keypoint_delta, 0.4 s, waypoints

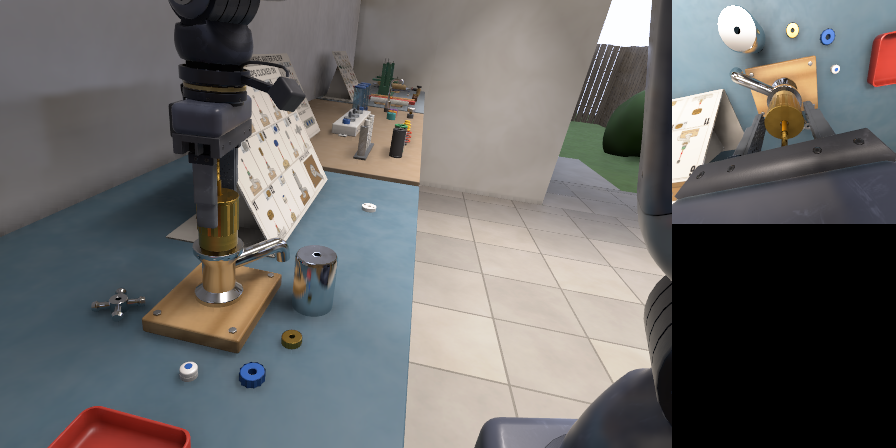R -118 191 437, 1 100 0, -9 0 -100, 56. Camera 1194, 4 42 91, 99 -11 0

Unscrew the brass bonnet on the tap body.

R499500500496499456504500544
